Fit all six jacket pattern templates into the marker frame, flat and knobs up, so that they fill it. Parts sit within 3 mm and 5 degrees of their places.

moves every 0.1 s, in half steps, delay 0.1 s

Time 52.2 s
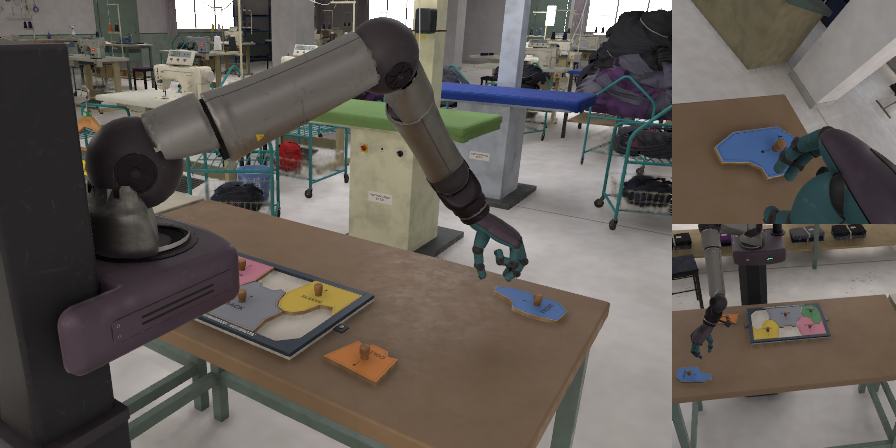C520 R581617516500600501600500497034t515522624i524572626m506571625r490540566l478539559e512511453

R613512502500540500500
R582526499500524500500
R552532498499512498500
R523526498
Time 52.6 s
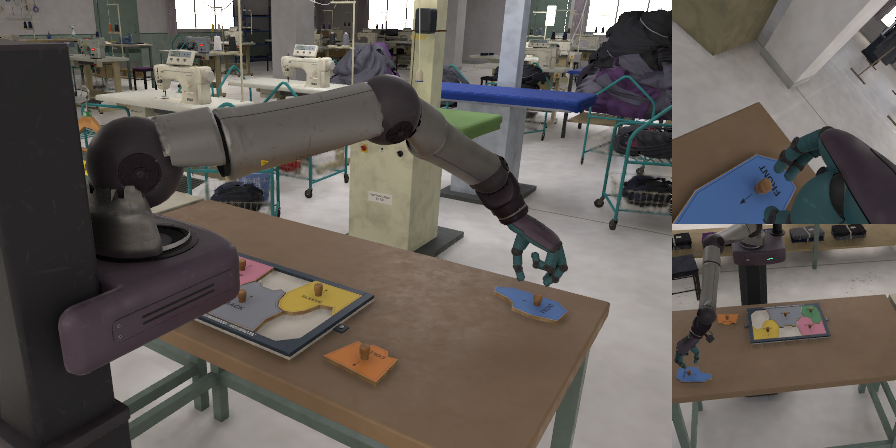C520 R598620517499600501597501476034t515522624i524572626m506571625r490540566l478539559e515530461

R509514499
hold
hold
hold
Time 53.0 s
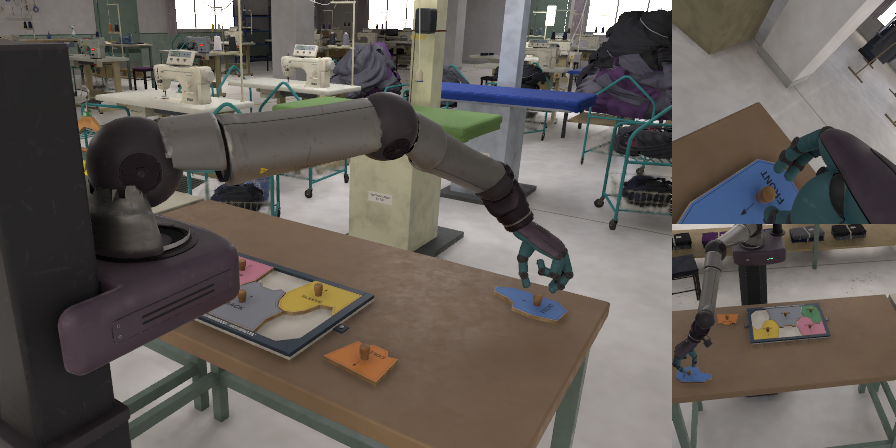C520 R601622517500600500597500475034t515522624i524572626m506571625r490540566l478539559e515536463

hold
hold
hold
R496498501
R494498502
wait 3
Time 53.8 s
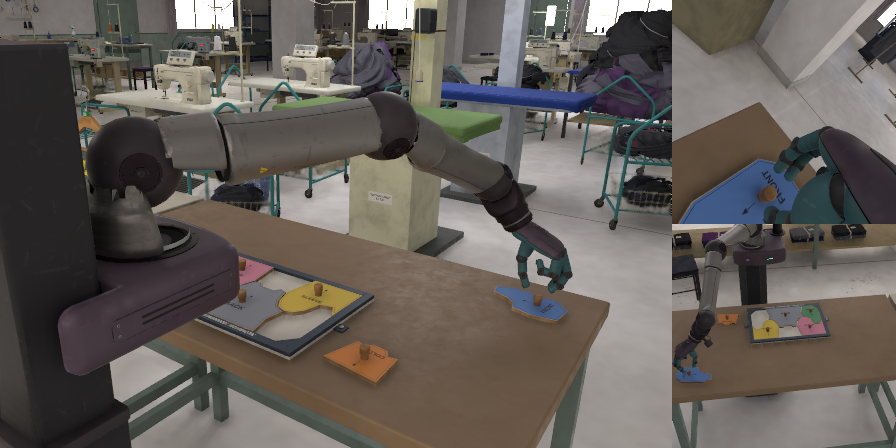C520 R600623517500600500597500475034t515522624i524572626m506571625r490540566l478539559e515536464

R499508498500502500500t500505500i500494500m500495500
R501518497
R501530497t500505500i500494500m500495500
R501532497t500505500i500494500m500495500
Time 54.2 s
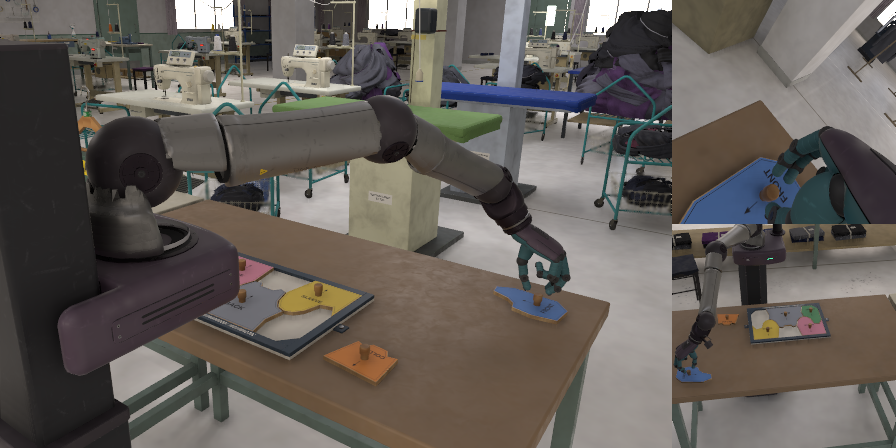C520 R600625517500600500597500475025t515527624i524566626m506567625r490540566l478539559e514537464

R499528498t500504500i500494500m500495500
R499520498t500504500i500493500m500495500
Rt500505500i500493500m500495500
Rt500505500i500493500m500495500
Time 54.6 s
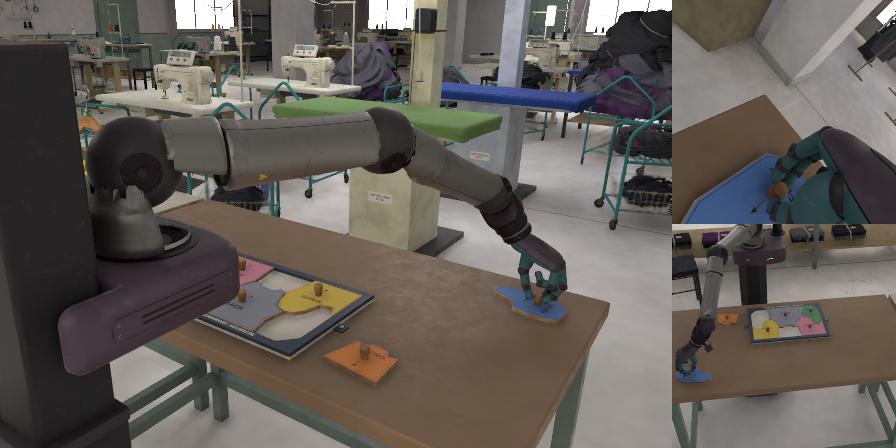C520 R601629517500600500597500474015t515531624i524560626m506562625r490540566l478539559e514541465

Rt500501500i499497499m500499500
Rt501508497i498495497m500497498r500500499
Rt502514495i498493497m499494497r500500497l501500497
Rt502518493i498491496m499493496
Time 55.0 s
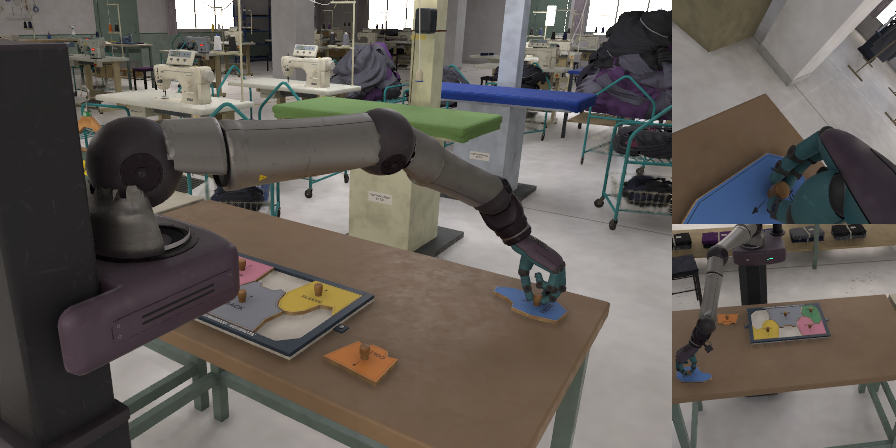C520 R601630517500600500597500474011t515532625i524557626m506559625r490540566l478539559e514542465

Rr500500497
Rt502517495i498490497m500492497r500500497l501500498
Rt502516495l500500498
Rr500500497l500500498
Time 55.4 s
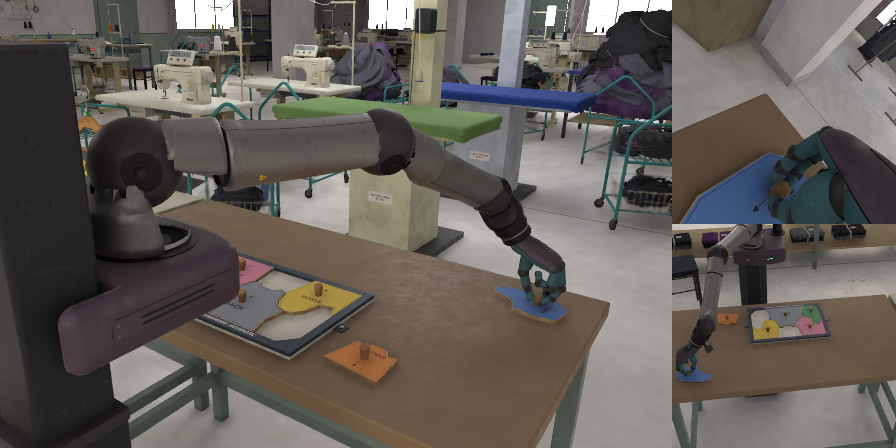C520 R601630517500600500597500474009t515534624i524556626m506559625r490540561l479539556e514542465

Rl500500498
Rr500501497l500501498
Rl501499500
hold
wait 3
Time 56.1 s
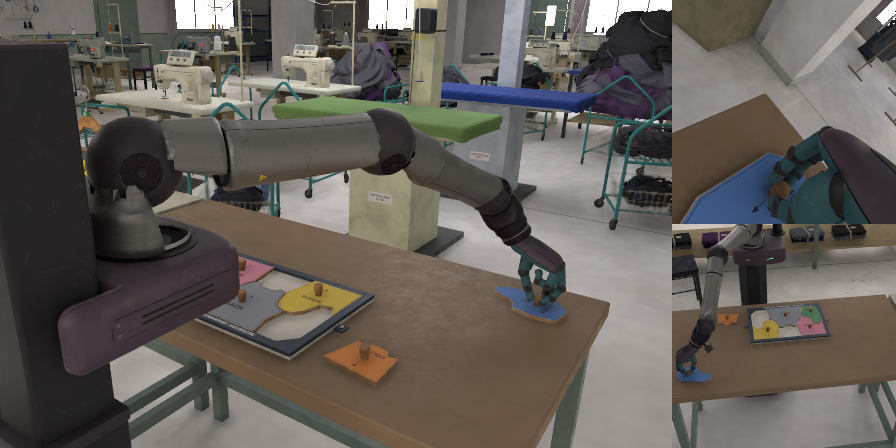C520 R601630517500600500597500474009t515534624i525556626m506559625r491541558l479538554e514542465

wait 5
R497478499
R494456499
R485430496501502502500
R464420491501506502500
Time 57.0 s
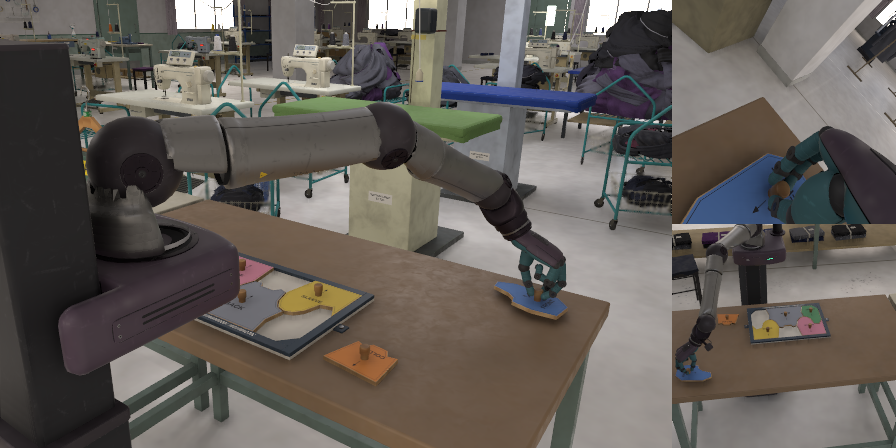C520 R600626517500600500597500474009t515534624i525556626m506559625r491541558l479538554e514540465

R430436483501518502500
R396462477501530502500
R375486470501540502500
R368494467501546502500
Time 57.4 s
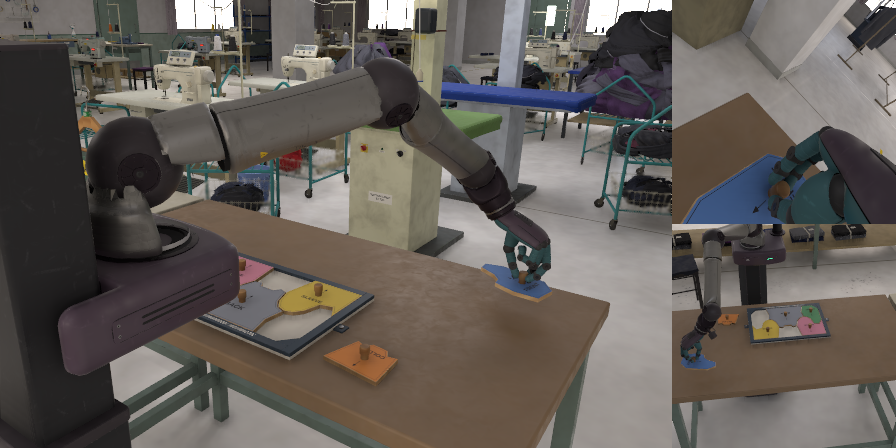C520 R589616515500600501593501464009t515534624i525556626m506559625r491541558l479538554e514524461

R365498467499548503500
R365498467499548503500
R365500467499548503500
R364498468501548502500
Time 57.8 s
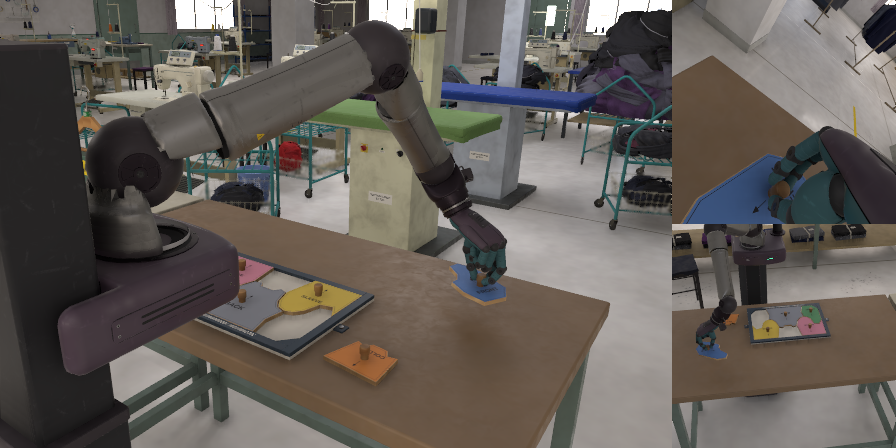C520 R569616510499600502582502443009t515534624i525556626m506559625r491541558l479538554e510512460

R364498468501546502500
R364498468501546502500
R364500468499548503500
R365500470499548503500
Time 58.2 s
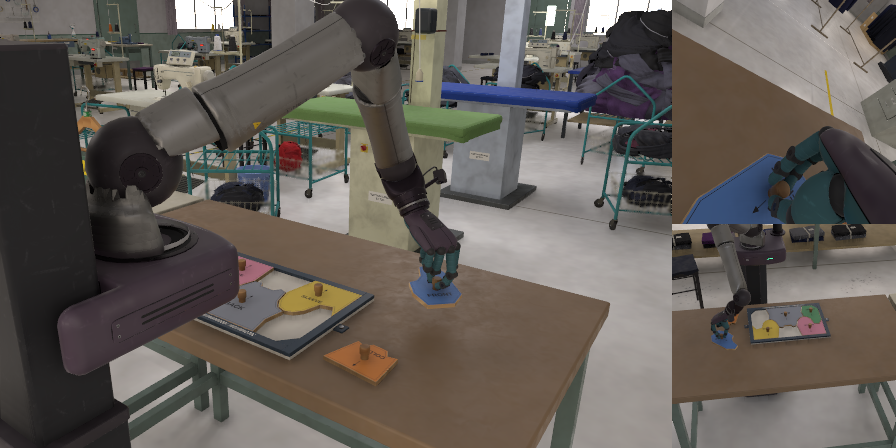C520 R547616505500600504564503423009t515534624i525556626m506559625r491541558l479538554e506504461

R365500470501548502500
R365500470501548502500
R364500468501548502500
R365500470501548502500
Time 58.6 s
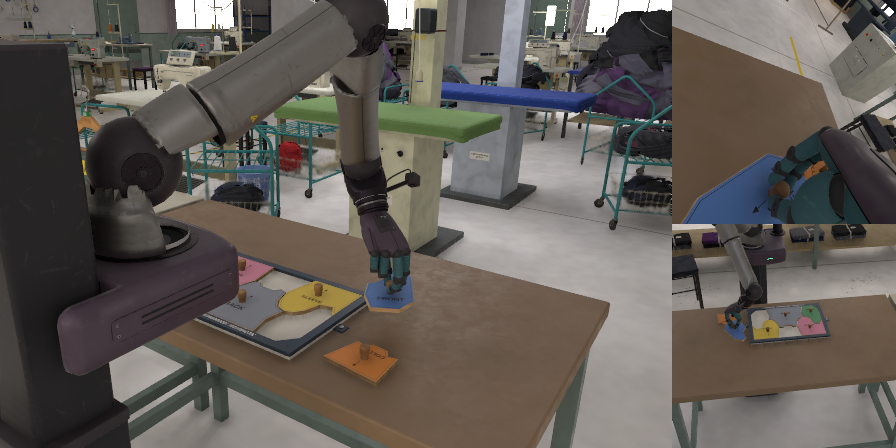C520 R522616500501600505538504407009t515534624i525556626m506559625r491541558l479538554e503499463

R365500470501546502500
R365498470501546502500
R362498469501548502500
R365500470503546501500
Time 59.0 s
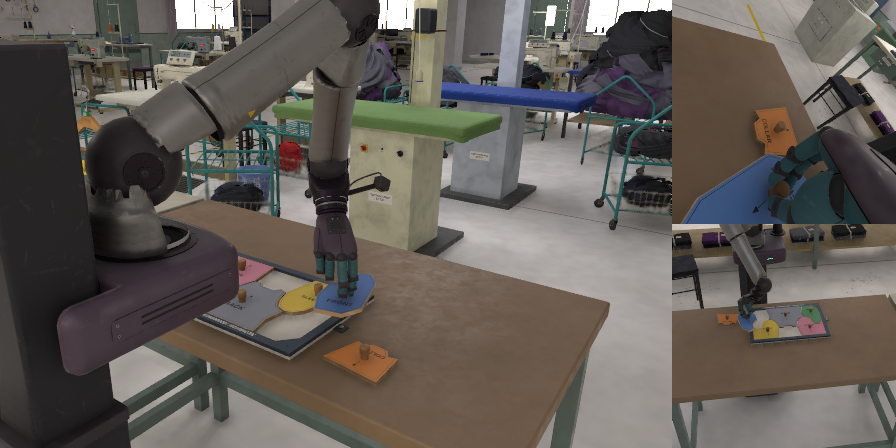C520 R500616495502600505512505401009t515534624i525556626m506559625r491541558l479538554e500496464

R379512472500538500500
R396526477500528500500
R431538485
R463542492501508502500
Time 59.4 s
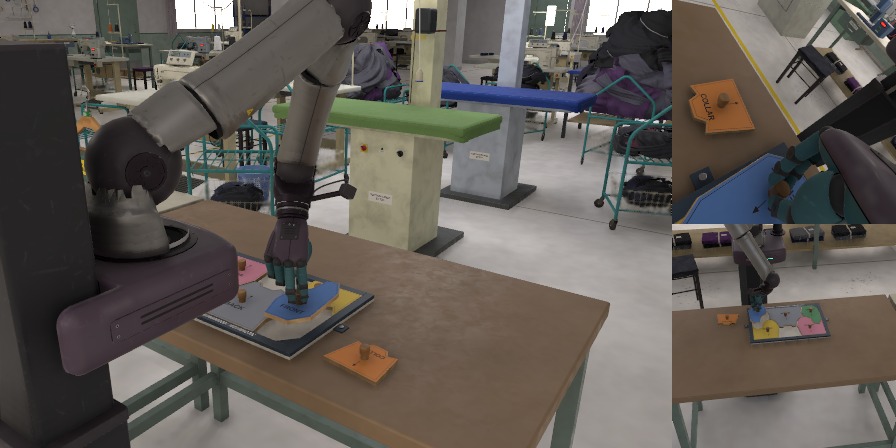C520 R480619491504600505491505401009t515534624i525556626m506559625r491541558l479538554e497495467

R485532496
hold
hold
R501500497
